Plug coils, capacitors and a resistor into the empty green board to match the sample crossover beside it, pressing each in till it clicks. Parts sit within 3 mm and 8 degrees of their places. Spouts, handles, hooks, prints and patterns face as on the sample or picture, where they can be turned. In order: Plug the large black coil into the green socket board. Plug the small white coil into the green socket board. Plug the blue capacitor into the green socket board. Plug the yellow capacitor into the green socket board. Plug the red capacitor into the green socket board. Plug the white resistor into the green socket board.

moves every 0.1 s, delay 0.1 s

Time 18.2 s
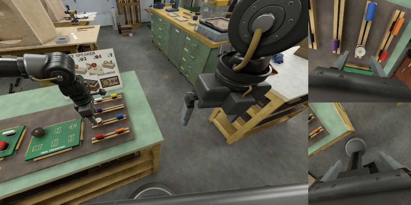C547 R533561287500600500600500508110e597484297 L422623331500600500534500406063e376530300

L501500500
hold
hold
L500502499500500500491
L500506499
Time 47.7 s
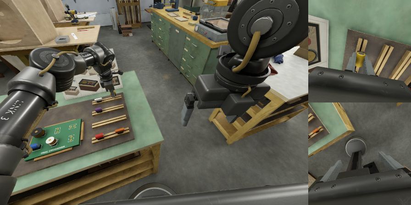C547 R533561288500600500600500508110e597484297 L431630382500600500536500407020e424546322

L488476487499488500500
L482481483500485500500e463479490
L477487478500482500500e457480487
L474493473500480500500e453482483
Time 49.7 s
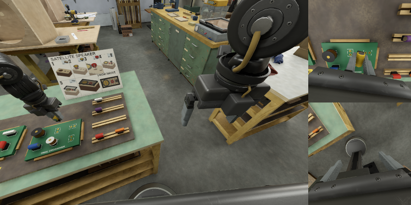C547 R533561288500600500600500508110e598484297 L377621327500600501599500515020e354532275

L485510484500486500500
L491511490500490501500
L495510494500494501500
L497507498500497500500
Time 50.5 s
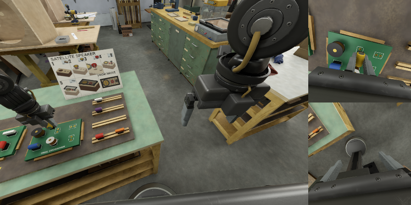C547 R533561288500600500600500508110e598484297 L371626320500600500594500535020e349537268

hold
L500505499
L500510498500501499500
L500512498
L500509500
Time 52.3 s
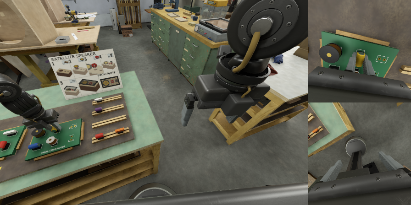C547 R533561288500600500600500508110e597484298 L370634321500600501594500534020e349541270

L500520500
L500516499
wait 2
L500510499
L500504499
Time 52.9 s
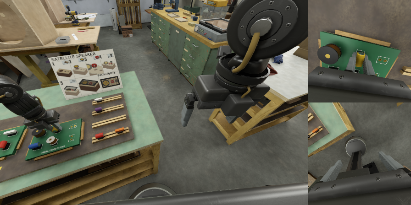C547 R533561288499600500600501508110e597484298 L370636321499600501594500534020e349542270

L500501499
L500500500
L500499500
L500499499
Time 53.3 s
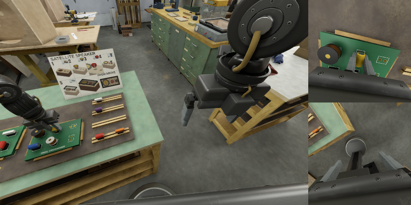C547 R533561288500600500600500508110e598484297 L371635320500600501594500534020e349541269

hold
hold
hold
L500499499499500500518
L500500499e502496503
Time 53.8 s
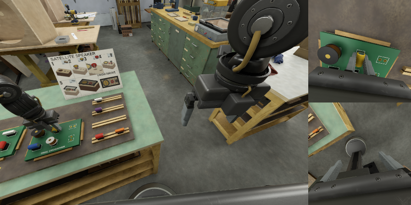C547 R533561288500600500600500508110e598484297 L371635320500600501594500534020e349541268

hold
hold
L501500501
hold
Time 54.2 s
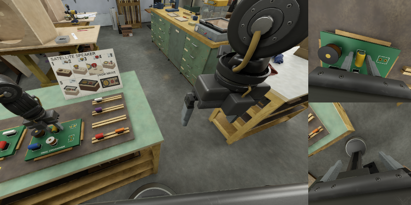C547 R533561288500600500600500508110e597484297 L371635320500600500594500534038e349540269

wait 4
L500500499
hold
L500500499
hold
hold
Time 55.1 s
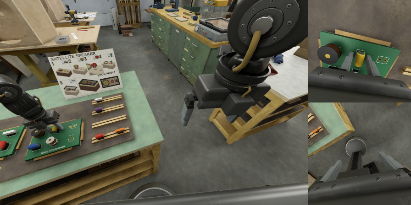C547 R533561288500600500600500508110e598484297 L371635320500600500594500534038e350540269

L500500500
L500500500500500500504
L500499500
L500496500
L500492500500501500500
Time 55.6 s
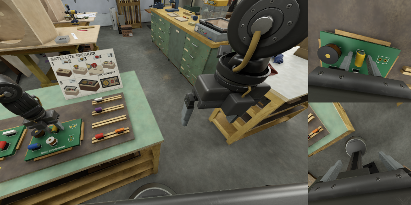C547 R533561288500600500600500508110e598484297 L371635320500600500594500534042e349540269

L501487500500504500500
L501483500500507500500
L503480499500510500500
L506480498500513500500
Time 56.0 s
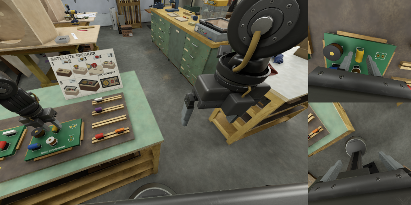C547 R533561288500600500600500508110e598484297 L371630320500600500596500527042e349538268

L512482498500515500500
L517486498500517500500
L521491497500519500500
L525495496500520500500
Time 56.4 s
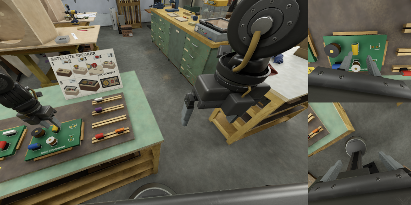C547 R533561288500600500600500508110e598484297 L376623319500600500600500506042e350535268

L529498495500520500500
L530500495500519500500e508494513
L531500496500519499500e509494514
L530500496500519499500e511493515
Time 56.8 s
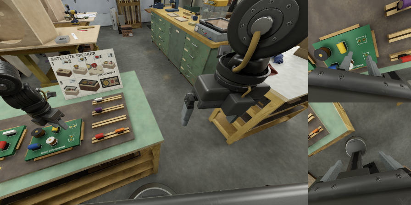C547 R533561288500600500600500508110e598484297 L388622317500600501597501478042e352533272

L530500495500519500500e511495516
L530500495500519500500
L530500495499519500500
L530500495499519500500
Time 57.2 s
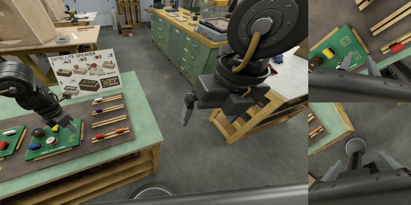C547 R533561288500600500600500508110e597484297 L400622315500600501588500452042e356531278

L530500495500519500500
L530500495500519499500
L530499495500519499500
L530499495500519500500e520494520
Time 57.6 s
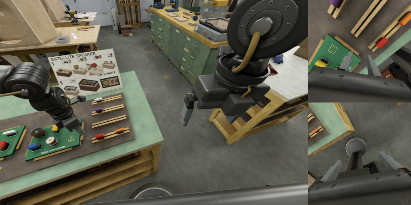C547 R533561288500600500600500508110e597484297 L413622313500600500571500430042e362530286

L529500495500519500500e521494520
L528501496500518500500e520496519
L526502496500517500500e519498518
L522502496500515500500
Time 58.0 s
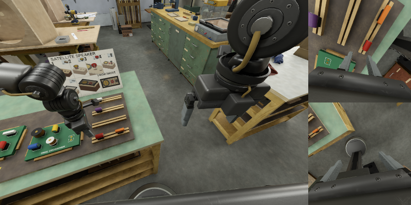C547 R533561288500600500600500508110e597484297 L424622312500600500550500414042e371528295

L517502497500512499500
L511502498500509499500
L506502499500506500500
L503502500500503500500
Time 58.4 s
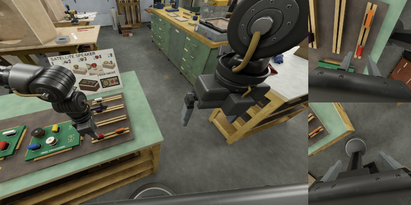C547 R533561288500600500600500508110e597484297 L431623311500600500536500407042e376528300

hold
hold
hold
L500502500
L500505500
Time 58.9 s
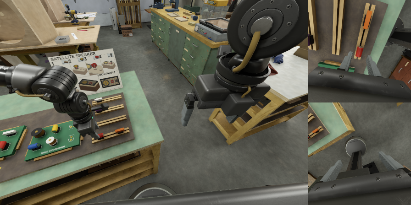C547 R533561288500600500600500508110e598484297 L431624311500600500534500406042e377528300

L501514500500501500500
L501522500
L501526501
L500524501
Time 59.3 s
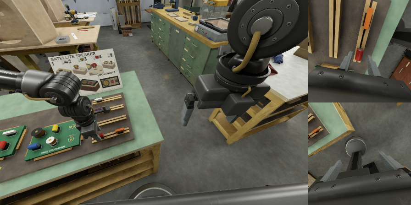C547 R533561288500600500600500508110e597484297 L431630311500600500533500406042e378532302

L500516500
L500508499
L500502500
hold
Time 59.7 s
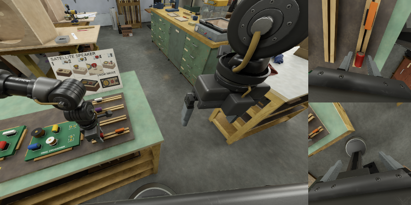C547 R533561288500600500600500508110e598484297 L432636311500600500533500406042e378538303

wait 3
L500500500500500500460
L500500500500500500460
L500500500500500500460
hold
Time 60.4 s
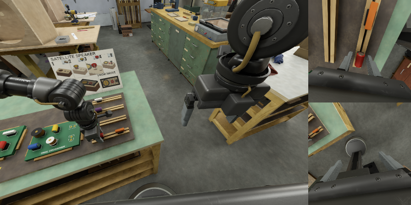C547 R533561288500600500600500508110e598484297 L432636311500600500533500406042e378539303

L500500499500500500472
hold
hold
L500500500
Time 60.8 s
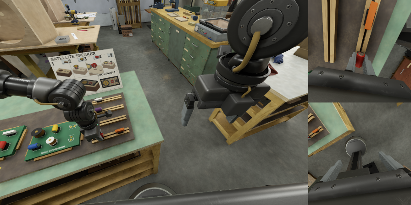C547 R533561288500600500600500508110e598484297 L432636311500600500533500406020e378539303

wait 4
L500499500
L500498500
L500495500
L500492500
L500488500500498501500e501487499
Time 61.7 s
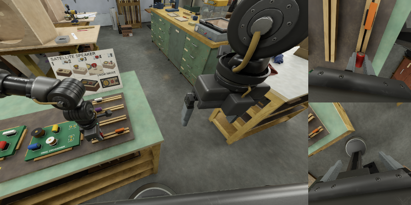C547 R533561288500600500600500508110e598484297 L432635311500600500533500406020e378538303

L500484500499495501500e503484499
L500480500499491500500e500483496
L500478500500488500500e497483494
L497479500500485500500e495483492
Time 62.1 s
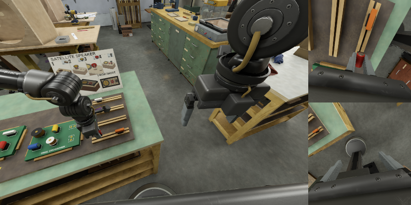C547 R533561288500600500600500508110e597484297 L431628311500600500542500409020e378532302

L495482500500482500500
L491485499500480500500
L487489499500480500500
L483493499500480500500
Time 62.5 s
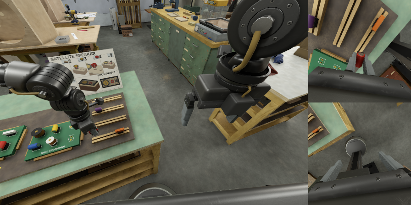C547 R533561288500600500600500508110e597484297 L429621311500600500564500423020e376526299

L479497500500480500500
L477499499500480500500
L476500499500480500500
L476500499500479501500
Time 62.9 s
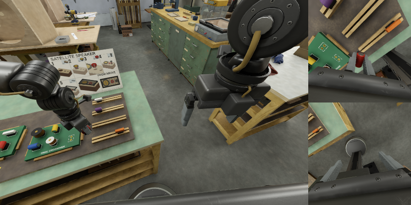C547 R533561288500600500600500508110e598484297 L420620311500600500583500444020e369526292

L476500499500479501500
L476500499500479500500e484501481
L476500499500480500500
L476499500500480500500
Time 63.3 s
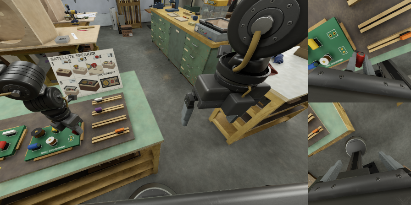C547 R533561288500600500600500508110e598484297 L411620310500600500595500468020e362528285

L477500499500480500500
L477501499500480500500
L478502499500480501500
L481504500500480501500
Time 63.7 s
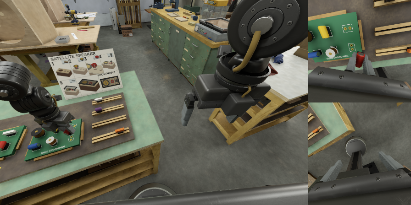C547 R533561288500600500600500508110e598484297 L402620310500600500600500496020e356530277

L484507500500481500500
L489509500500483500500
L492510499500486500500
L496510500501490501500e499503500
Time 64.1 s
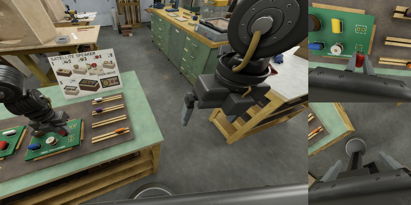C547 R533561288500600500600500508110e598484297 L395622310500600500597500523020e352533272

L499509500501493500500e501501501
L501506500500496500500e501501502
hold
hold
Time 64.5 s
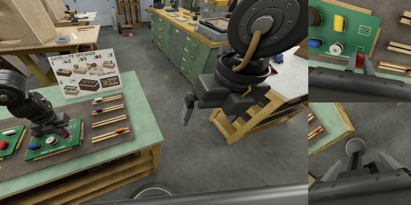C547 R533561288500600500600500508110e598484297 L394626310500600500594500534020e352534273

L500500500
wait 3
L500505500
L499510500
L499511500
L500509501
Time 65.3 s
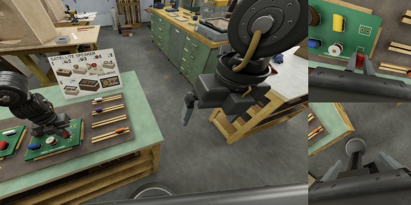C547 R533561288500600500600500508110e598484297 L394628310500600500594500534020e352535273

L500507500
L500507500
L500507500
L500507500
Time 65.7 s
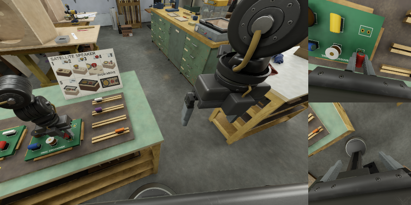C547 R533561288500600500600500508110e598484297 L394631310500600500594500534020e352537274

L500505500
hold
hold
hold
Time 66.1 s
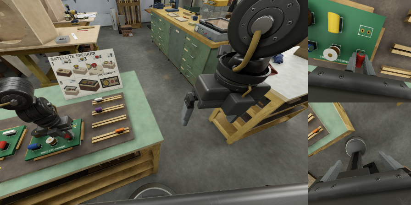C547 R533561288500600500600500508110e597484297 L394633310500600500594500534020e352538275

L500507499
L500511499
L500514499
L500516500
L500519500
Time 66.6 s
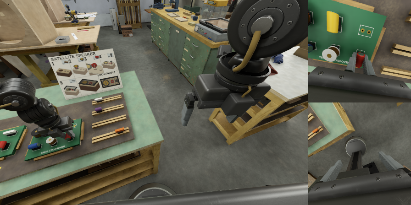C547 R533561288500600500600500508110e597484298 L393634311499600501594501534020e352539275

L499520500
hold
L498502502500500500500
hold
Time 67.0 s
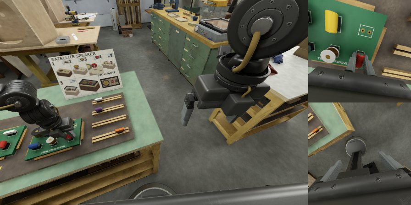C547 R533561288499600500600501508110e597484298 L393635311499600501594501534020e352540276

hold
L499502501
hold
L499502500
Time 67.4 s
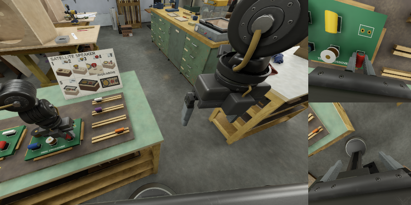C547 R533561288500600500600500508110e597484297 L393635311499600501594501534020e352539275

L499502499499500500500
L499502498499500499500
L499500497
L499499497
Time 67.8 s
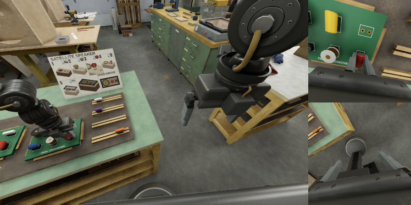C547 R533561288500600500600500508110e597484297 L393635310499600501594500534020e352539275

hold
hold
L499499499499499500518
hold
hold
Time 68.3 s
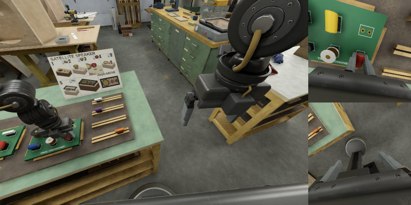C547 R533561288500600500600500508110e597484297 L394635310500600501594500534020e352539274

hold
hold
hold
hold
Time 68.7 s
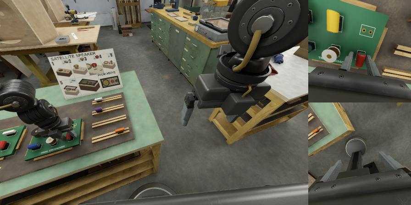C547 R533561288500600500600500508110e598484297 L393635310500600500594500534038e352539274

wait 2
L500498500
L500494500500501500500
L500490500500503500500
L501485500500505500500
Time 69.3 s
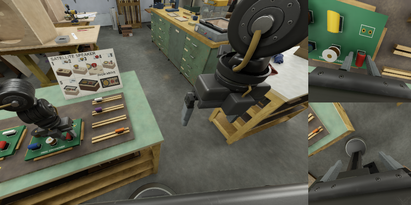C547 R533561288500600500600500508110e598484297 L393634310500600500594500534038e352539274

L501481502500508500500
L502480505499512500500
L503481510499514500500
L504485516500517500500
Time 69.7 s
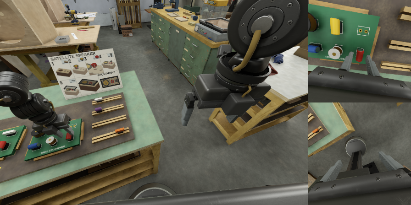C547 R533561288500600500600500508110e598484297 L394627311500600500597500523038e352535273

L505489521500518500500e510489513
L506494525500519500500e514489518
L507497528500519500500e515493520
L507499530500519500500
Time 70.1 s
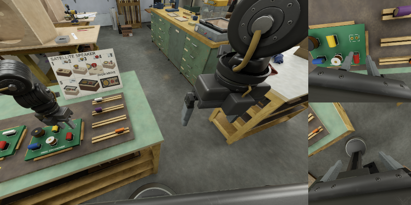C547 R533561288500600500600500508110e598484297 L396622319500600500600500498038e356531279

L507500531500519500500
L508500531500519500500
L508500531501519500500
L508500531501519500500
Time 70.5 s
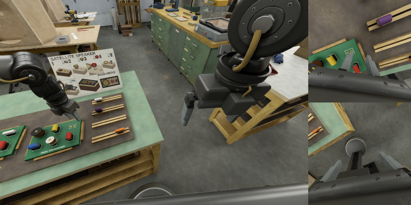C547 R533561288500600500600500508110e598484297 L398622331500600499596500472038e364530288

L507500531500520500500
L507500531500519500500
L508500531500519500500
L508500530500519500500
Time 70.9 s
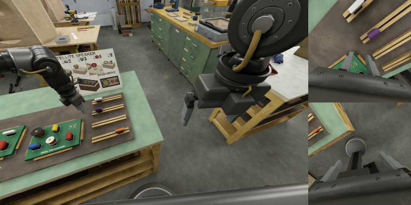C547 R533561288500600500600500508110e598484297 L401622342500600499586500449038e372529296

L507500531501519500500e526496519
L507500531501519500500
L507499531501519500500
L507500530500519500500e527507518
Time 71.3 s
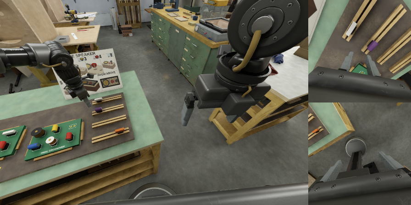C547 R533561288500600500600500508110e598484297 L404622355500600500570500428038e383528304

L507500529500518500500e527509517
L506500525500516500500e526508515
L505499521501514500500
L504498516501511500500
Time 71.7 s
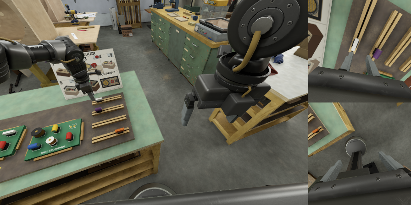C547 R533561288500600500600500508110e598484297 L407622368500600499546499411038e394531311

R500500499 L503499511500508500500
L502499506500505500500
L500500503
hold
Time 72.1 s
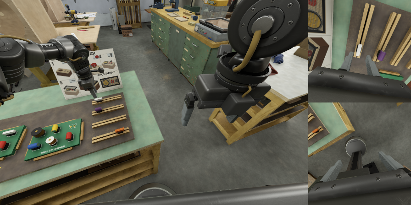C547 R533561288500600500600500508110e597484297 L408622373500600499535499406038e400532315

hold
hold
hold
L501502500500500500494
L500505500
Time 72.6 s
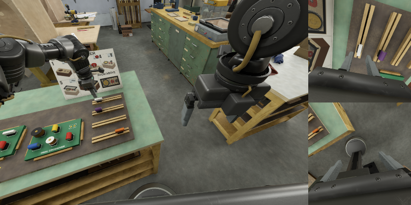C547 R533561287500600500600500508110e598484297 L408622374500600500534500406038e401532315

L500514501e499513502
L499521501e499520503
L500526500
L500524500
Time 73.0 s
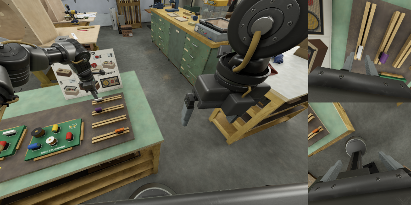C547 R533561288500600500600500508110e597484297 L408627374500600500534500406032e400537316

L500516500
L500508500
hold
hold
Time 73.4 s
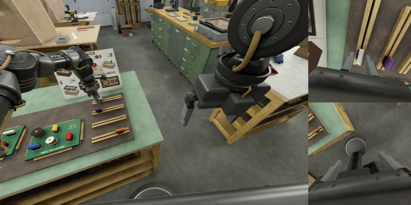C547 R533561287500600500600500508110e598484297 L408634374500600499534499406032e401542316

hold
L500500500500500501468
hold
hold
hold
